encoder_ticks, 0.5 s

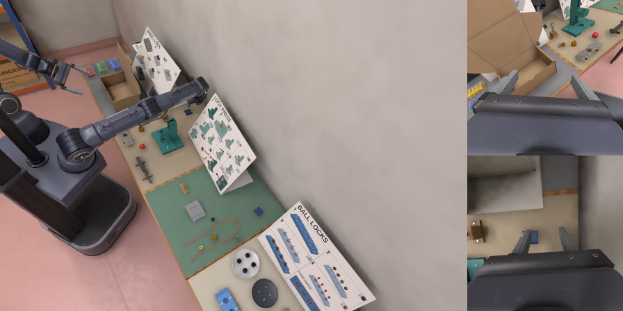R joints 25 73 20 19 -18 79 99, 689 -389 48, 17 30 -94, 87 -49 0, 56. L joints 4 12 -3 136 84 34 16, 393 87 187, 44 -73 -53, -90 -34 -28, 110. Torso joints 486. Base. Camera -271 -971 1253, 53 15 -84, 45 -89 12
2333,2882,2273,2262,1844,2946,3174,56,2092,2186,2012,3601,2999,2438,2227,110,486,0,0,2048

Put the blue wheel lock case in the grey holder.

2408,2749,2267,2583,1856,2758,3219,56,2092,2186,2012,3600,2999,2438,2227,110,486,0,0,2048
